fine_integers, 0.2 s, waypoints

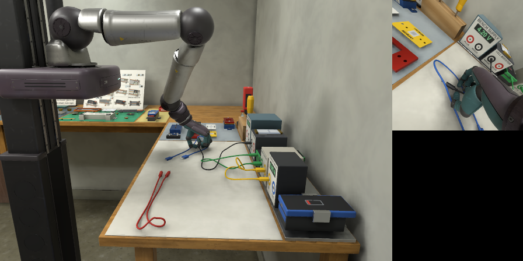R 417 255 -1, 0 5 -100, 99 13 0, 5, tips 18 32 106, 18 61 108, 7 43 74, -10 40 66, -22 39 60. Base. Camera 439 -809 377, -3 96 -27, 100 3 0
41685,25509,-74,-20424,-23389,-555,499,1794,3248,10640,1809,6150,10794,651,4344,7426,-984,4003,6630,-2174,3890,5996,0,0,0

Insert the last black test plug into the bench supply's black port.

41626,25661,-379,-20394,-23331,-486,347,1745,3486,10646,1805,5898,10795,634,4292,7399,-985,4004,6640,-2156,3892,6004,-1,-5,0
